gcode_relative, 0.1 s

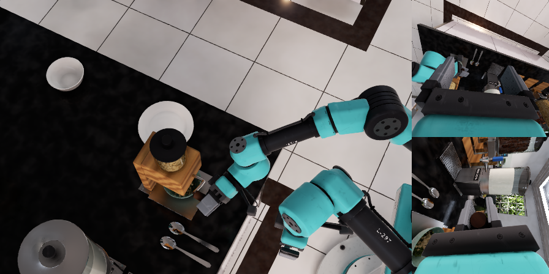R 737 142 256, 49 84 -24, 5 25 97, 24. L 493 195 490, 0 0 -100, 0 100 0, 94. Camera 554 505 1648, 16 -38 -91, -95 -32 -4

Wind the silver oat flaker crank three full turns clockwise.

T1 G91 G1 X-2.8 Y-19.9 Z8.6 A0.0 B0.0 C0.0 S18.9
